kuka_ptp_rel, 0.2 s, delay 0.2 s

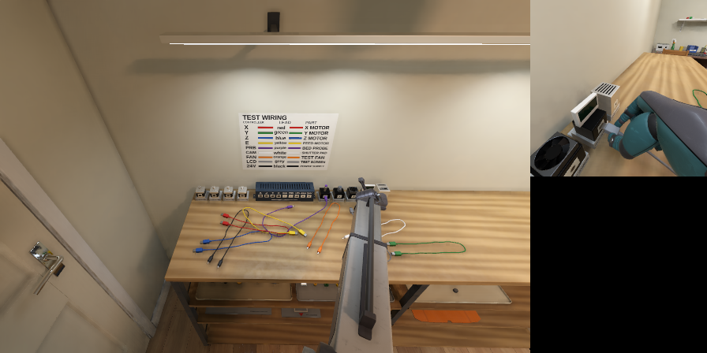R joints 41 76 200 -35 -33 96, 647 -574 896, 57 -14 -81, -22 -97 2, 0, tips 16 37 122, 16 63 122, 7 33 71, -8 29 64, -17 31 57. Torso joints 714. Base. Camera 35 144 1704, 74 -23 -64, -30 -95 0

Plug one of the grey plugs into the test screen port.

PTP_REL {A1 -0.01, A2 0.03, A3 1.9, A4 0.02, A5 -0.03, A6 -0.03}
GRIP(0.3)
SET_index({index_x -0.1, index_y -1.0, index_z -0.1})
